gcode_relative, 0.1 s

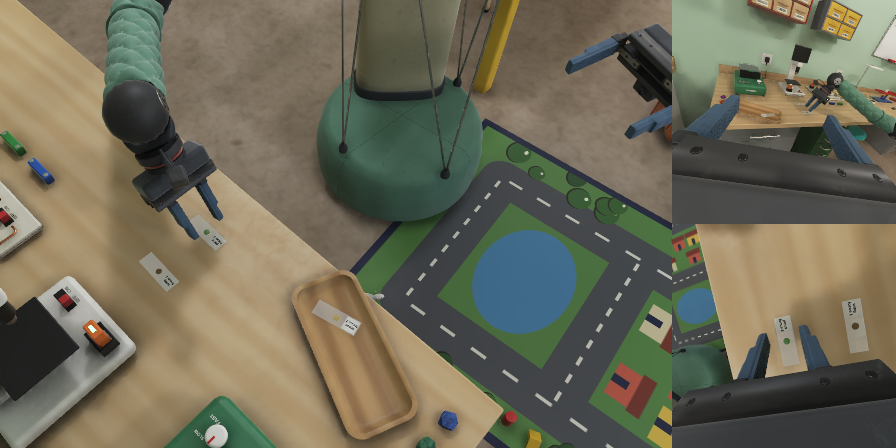R 725 -450 39, 32 31 -89, 69 -72 0, 39. L 701 109 287, 42 -91 -7, -91 -42 3, 110. Camera 1218 -260 845, -51 2 -86, 3 100 1

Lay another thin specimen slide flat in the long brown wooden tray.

G4 P0
